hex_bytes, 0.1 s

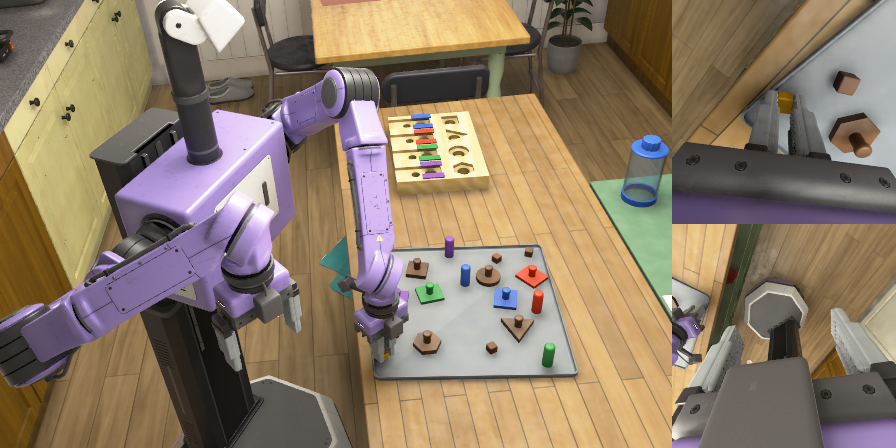R -163 742 677, 0 100 0, -77 0 -63, 94. L 11 1053 916, 0 100 0, 80 0 60, 16. Base. Camera 1082, -5 62 78, 100 8 0

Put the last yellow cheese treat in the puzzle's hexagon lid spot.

80080080080080080000085588473B7FF803841DD8800800800
